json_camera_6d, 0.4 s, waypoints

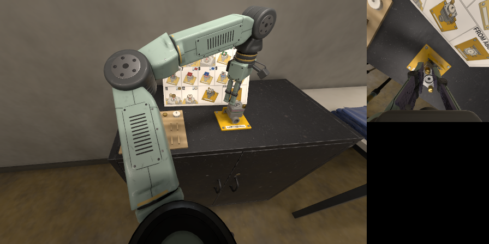R 195 -98 538, -1 70 71, 69 -51 52, 19. Camera 423, 0 -71 -71
{"arm": {"position": [0.195, -0.098, 0.538], "rotation": [-0.727, -0.494, 0.477, 0.687, -0.510, 0.518], "gripper": 0.019}}

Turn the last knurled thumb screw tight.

{"arm": {"position": [0.195, -0.097, 0.539], "rotation": [-0.994, 0.073, -0.087, -0.113, -0.704, 0.701], "gripper": 0.019}}
